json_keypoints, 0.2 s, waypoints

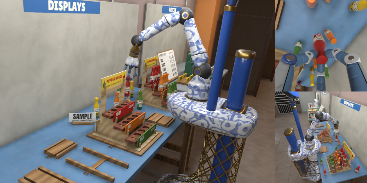R 512 87 255, 16 0 -99, 99 2 16, 18, tips 0 -16 146, 15 9 146, -15 8 146. Base. Camera -299 1527 715, 43 -84 -32, -87 -48 9
{"arm": {"points": [492.7, 86.9, 373.3, 493.1, 86.3, 251.8, 530.8, 86.9, 257.9], "thumb": [0.0, -16.4, 145.9], "index": [15.5, 8.6, 145.9], "middle": [-15.0, 8.4, 145.6]}, "base": [0.0, 0.0, 0.000]}

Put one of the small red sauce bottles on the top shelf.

{"arm": {"points": [453.7, 118.0, 400.2, 460.3, 117.7, 279.8, 483.6, 118.1, 283.4], "thumb": [0.0, -4.7, 140.0], "index": [1.3, -0.2, 137.9], "middle": [-0.5, 0.3, 137.8]}, "base": [0.1, -0.2, 0.000]}
